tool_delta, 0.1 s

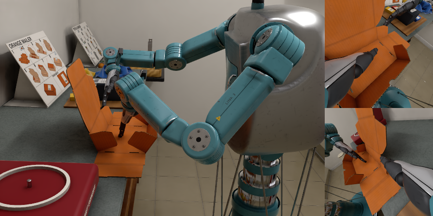R -130 437 1349, 75 49 -45, -65 40 -65, 30, tips 55 104 74, 27 144 96, 5 154 102. L -37 455 1106, 65 63 43, 76 -54 -36, 30, tips 56 -104 74, 27 -145 96, 4 -153 102. Base. Camera 1317, 1 33 94, 100 -4 0

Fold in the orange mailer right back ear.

R507491512501500500499t500500500i500499501m500499501 L489495505494501491502t500500500i500500500m475497486 B500500500
